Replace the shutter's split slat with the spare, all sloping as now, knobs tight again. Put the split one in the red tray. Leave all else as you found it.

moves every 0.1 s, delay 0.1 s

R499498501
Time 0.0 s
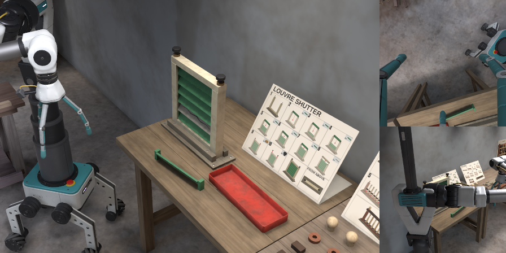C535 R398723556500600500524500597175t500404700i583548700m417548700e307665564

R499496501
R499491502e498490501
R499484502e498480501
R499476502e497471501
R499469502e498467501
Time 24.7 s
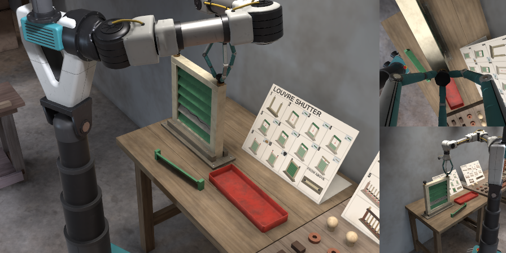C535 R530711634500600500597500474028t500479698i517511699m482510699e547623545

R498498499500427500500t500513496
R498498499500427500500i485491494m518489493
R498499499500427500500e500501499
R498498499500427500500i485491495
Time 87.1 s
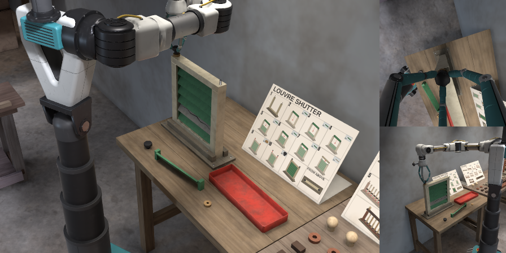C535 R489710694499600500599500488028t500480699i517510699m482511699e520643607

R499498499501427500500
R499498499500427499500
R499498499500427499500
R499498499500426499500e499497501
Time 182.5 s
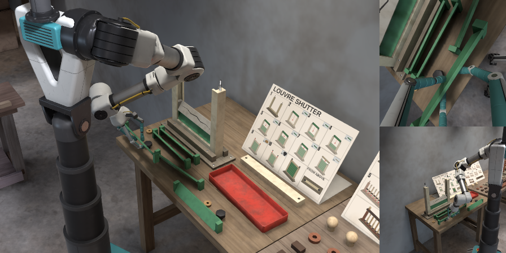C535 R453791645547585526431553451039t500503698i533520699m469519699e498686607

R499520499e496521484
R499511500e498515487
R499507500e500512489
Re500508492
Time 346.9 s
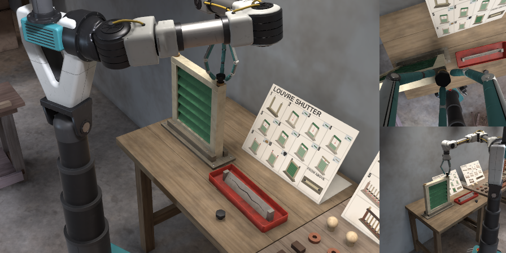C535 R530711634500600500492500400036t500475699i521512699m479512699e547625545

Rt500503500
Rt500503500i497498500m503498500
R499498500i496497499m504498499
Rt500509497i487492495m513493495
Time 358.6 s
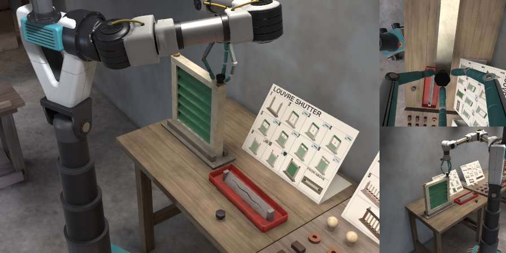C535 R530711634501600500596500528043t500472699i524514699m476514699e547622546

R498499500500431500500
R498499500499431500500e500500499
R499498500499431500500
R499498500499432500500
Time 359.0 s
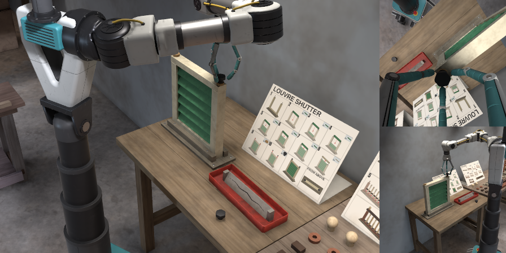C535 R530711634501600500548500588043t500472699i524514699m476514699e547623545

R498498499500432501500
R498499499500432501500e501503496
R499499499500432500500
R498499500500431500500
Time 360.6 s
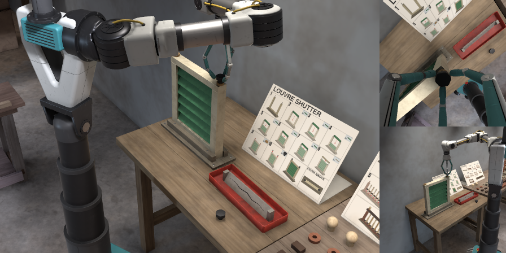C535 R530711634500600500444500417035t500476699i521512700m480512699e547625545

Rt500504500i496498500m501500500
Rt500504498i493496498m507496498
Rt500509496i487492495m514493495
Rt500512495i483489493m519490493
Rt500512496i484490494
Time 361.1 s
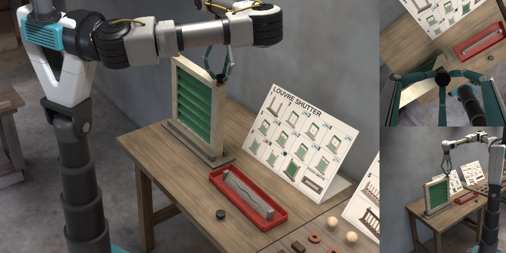C535 R530711634500600500452500412031t500478699i518511700m480510699e547625545

R498498500m518492494
hold
hold
R498498500500523500500t500520494i474484489m528485489e500497498
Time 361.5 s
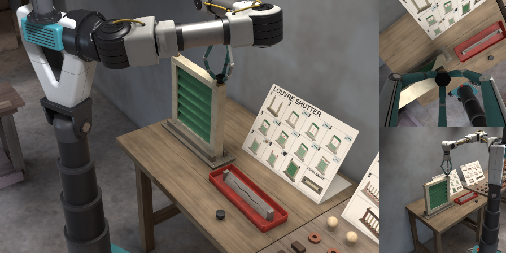C535 R530711634500600500452500412029t500479698i518511699m481510699e547625545

R498498500500546500500t500531488i461476480m541478479
R498498500500564499500t500532488i459477479m541476479
R498498499500571499500m539475479e500499498
R498497499500573499500i457479478
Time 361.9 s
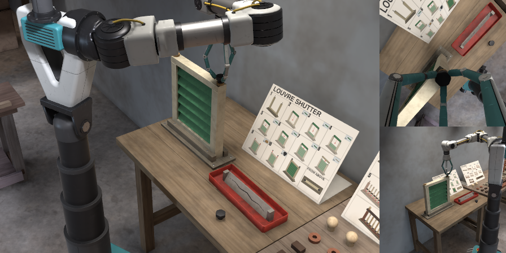C535 R530711634500600500422500438028t500480698i519509699m484512699e547625545

R498497499500574500500m538474479
R498497499500574500500e500499498
R498497499500573500500
R498497499500573499500t500531488i457480479
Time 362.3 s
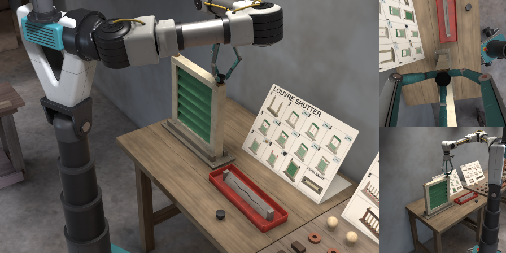C535 R530711634500600500401500516027t500480698i519509699m484511699e547625545

R498497499500573499500e500499498
R498497499500574499500
R498497500500574500500e500497498
R498497500500574500500m538473479
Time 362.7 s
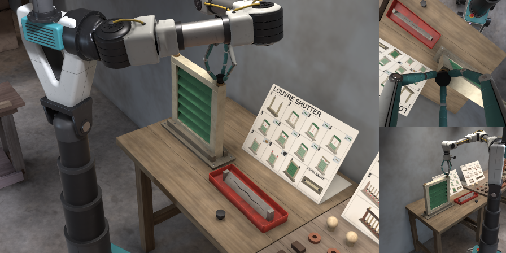C535 R530711634500600500445500584027t500480698i519509699m483511699e547624545

R498497500500574500500e499497501
R497497500500573499500
R498497500500573499500i457481479
R498497500500573500500e500498498
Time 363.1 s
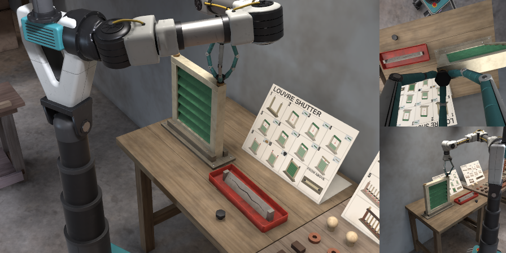C535 R530711634500600500526500597027t500480698i518509699m483510699e547623545

R498497500500570500500t500533486i454480476m541472476
R498497500500551500500t500538483i449477471m545469471
R498497500500529500500t500542481i444475466m549465467
Rt500543479i441474463m550463464
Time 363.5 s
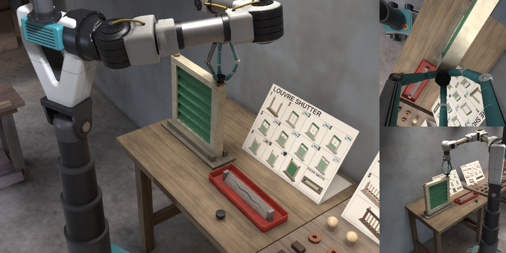C535 R530711634500600500585500552027t500480698i519508699m485512698e547623545

Ri439476463m549461465
Rm548461465
hold
Rt500523492i466486486m527479487
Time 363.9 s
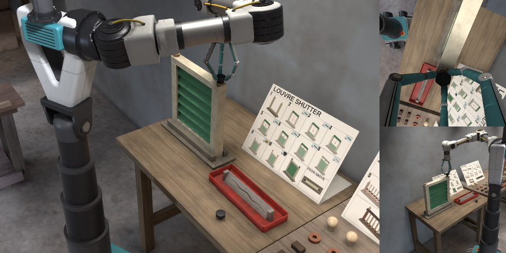C535 R530712634500600500590500543027t500481697i520507699m486512698e547623545

Rt500499500i500500501m501500500
Ri501500500m499500500
Rt500499500i501501500m499500500
Rt500499499i501501499m499500499
Rt500498500i502502500
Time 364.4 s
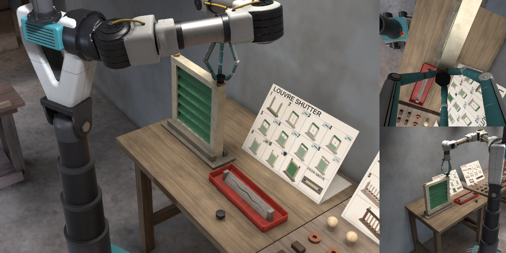C535 R530711634500600500590500543032t500478698i522508699m483514699e547623545

R498499500t500492501i506505500m492503500
Rt500491501i505506500m489503500
Rt500494501i503505500m491502501
Ri501503500m497500501
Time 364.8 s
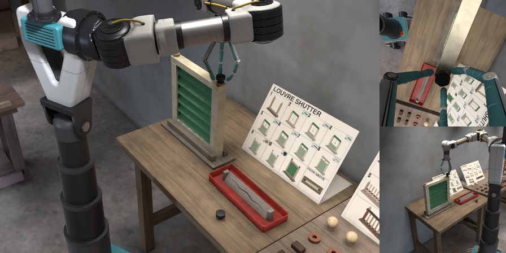C535 R530711634500600500590500543048t500469698i527513699m474517699e547623545

R498497499t500500501
R498494499m501499500
R498488499m500499500
R499481500i500501500
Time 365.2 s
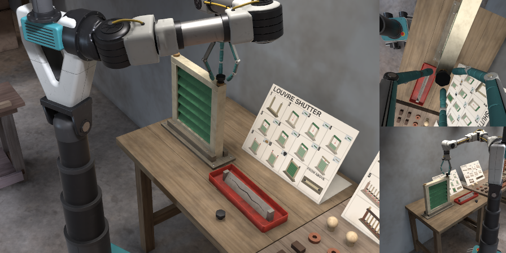C535 R530710634500600500590500543050t500469699i527515699m473516700e547622545

R502472494500497500500t500499500i501501500m499500500
R506462484500492500500
R513463468500484500500e499494463
R520474453500476500500
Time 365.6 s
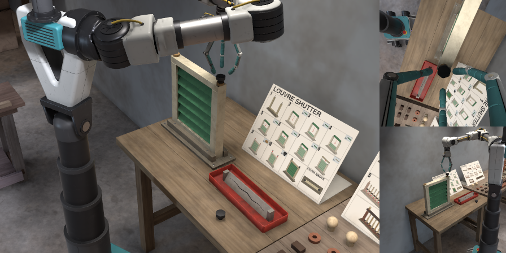C535 R531701631500600500588500548051t500468699i528516699m472516700e546620542

R524491443499469500500
R524505438499465500500
R519518439499462500500
R512531443499461500500
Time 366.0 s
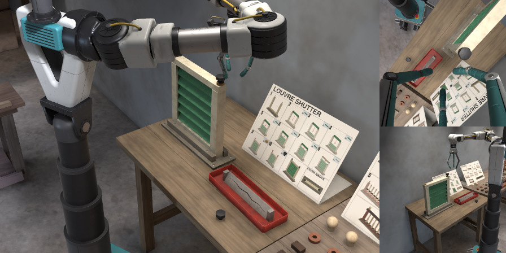C535 R539698613500600500567500575051t500468699i528516699m472516700e546623524

R503542449499462500500
R496550456500464499500
R492555461500465499500
R490558463500466499500
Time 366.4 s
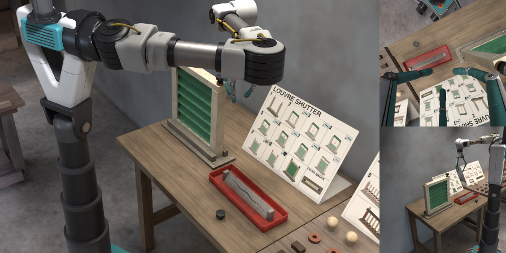C535 R541713597500600500530500596052t500468699i528516699m472516700e542632507

R489558464500466500500
R489559464500466500500
R489559464500466500500
R489559464500466500500
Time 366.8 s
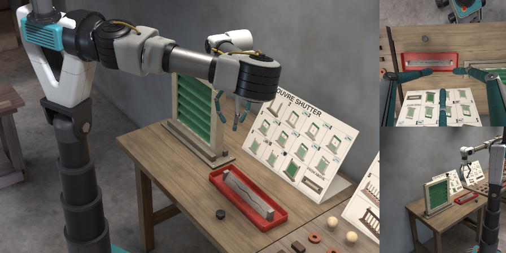C535 R538732585500600500491500600052t500468699i528516699m472516700e538638497

R489558464500466500500
R489558464500466500500
R489558464500466500500
R490558464500466499500
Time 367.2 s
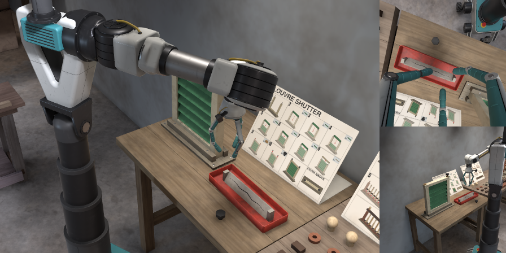C535 R535752573500600499454500589052t500468699i528516699m472516700e535640491

R490558464500466499500
R489558464501466500500
R489558464501467500500
R489557464500467500500
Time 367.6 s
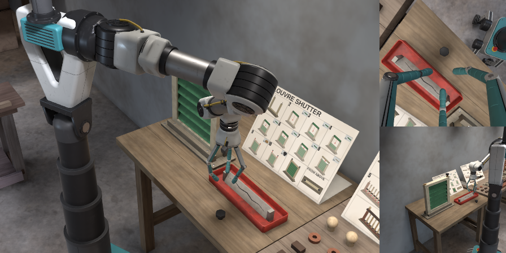C535 R532772562500600499423500564052t500468699i528516699m472516700e535642491

R490550469500471500500
R492538476500478500500
R494524484501486500500
hold
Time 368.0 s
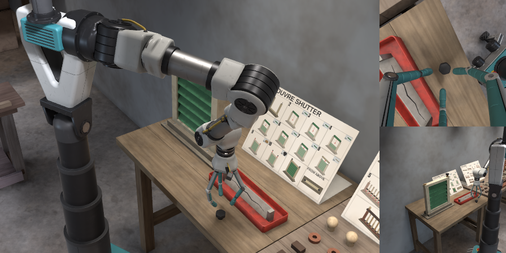C535 R530788552500600499407500538052t500468699i528516699m472516700e536644494

R498504496500497500500
R499500499
hold
hold
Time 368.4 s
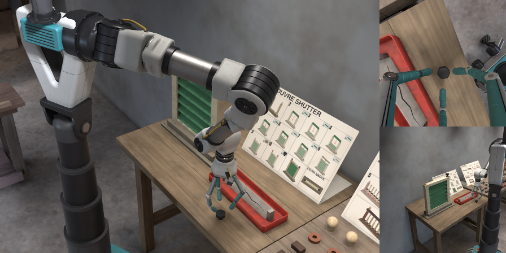C535 R529790551500600500406500533052t500468699i528516699m472516700e537645495

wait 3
R499499500
hold
hold
R499502500
R498505500
R497511499
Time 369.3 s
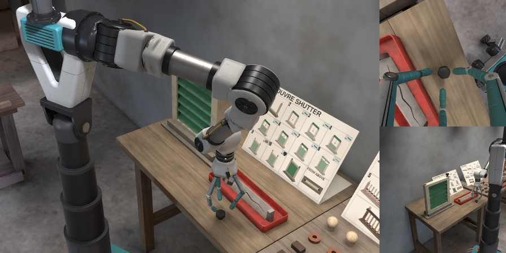C535 R529791551500600500406500534052t500468699i528516699m472516700e537645496

R497515498
R497519498501500500500e503511510
R498521499e502514509
R498519500e501514507
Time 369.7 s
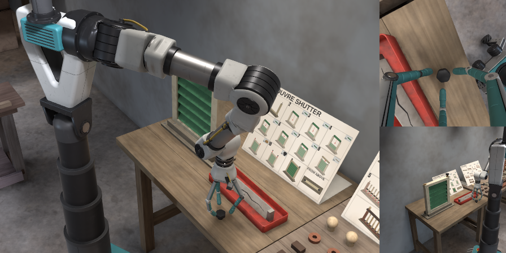C535 R529796550500600500406500534052t500468699i528516699m472516700e538648499

R498515500e501512507
Re500507503
hold
hold
